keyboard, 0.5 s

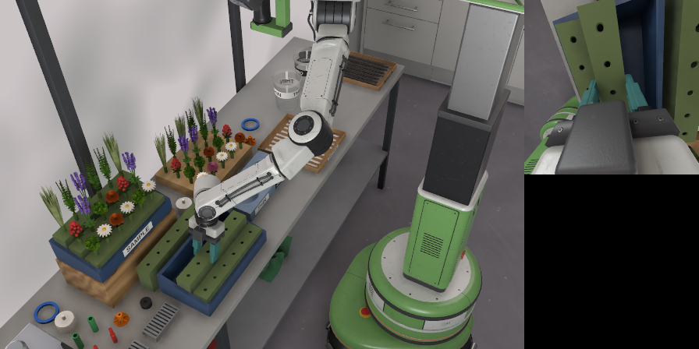R -230 1344 1045, -12 97 -21, -86 0 52, 48. Base. Camera 2192, -3 70 71, 100 5 0

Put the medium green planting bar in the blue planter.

> f12 w1 x6
